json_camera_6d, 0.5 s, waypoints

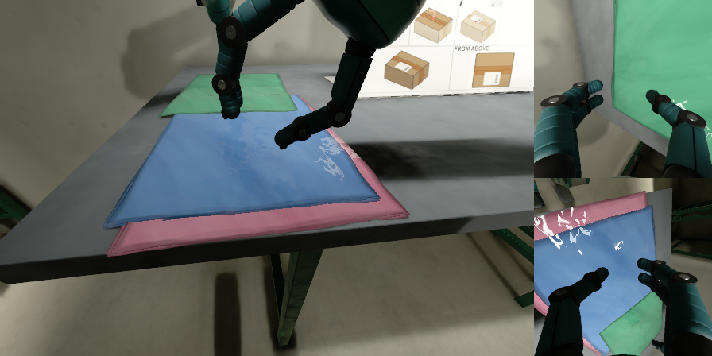R -4 -58 178, -56 62 55, -82 -49 -29, 40, tips 0 -29 146, 12 27 147, -12 29 147. L -99 -316 464, -6 23 97, 7 97 -23, 60, tips 0 41 146, 12 -35 146, -12 -36 146. Base. Head -7 40. Camera 130, 0 -76 -65
{"right": {"position": [-0.004, -0.058, 0.178], "rotation": [-0.087, 0.613, -0.785, -0.823, -0.489, -0.291], "gripper": 0.040, "thumb": [0.000, -0.029, 0.146], "index": [0.012, 0.027, 0.147], "middle": [-0.012, 0.029, 0.147]}, "left": {"position": [-0.099, -0.316, 0.464], "rotation": [0.996, -0.052, 0.077, 0.068, 0.971, -0.229], "gripper": 0.060, "thumb": [0.000, 0.041, 0.146], "index": [0.012, -0.035, 0.146], "middle": [-0.012, -0.036, 0.146]}, "base": [0.000, 0.000, 0.000], "head": [-0.124, 0.705]}

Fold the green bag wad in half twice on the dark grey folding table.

{"right": {"position": [0.023, -0.162, 0.249], "rotation": [-0.601, 0.413, -0.684, -0.719, -0.654, 0.237], "gripper": 0.056, "thumb": [0.000, -0.038, 0.145], "index": [0.012, 0.036, 0.147], "middle": [-0.012, 0.036, 0.147]}, "left": {"position": [-0.135, -0.289, 0.427], "rotation": [0.996, -0.051, 0.078, 0.085, 0.836, -0.542], "gripper": 0.057, "thumb": [0.000, 0.037, 0.146], "index": [0.012, -0.036, 0.146], "middle": [-0.012, -0.036, 0.146]}, "base": [0.000, 0.000, 0.000], "head": [-0.122, 0.703]}
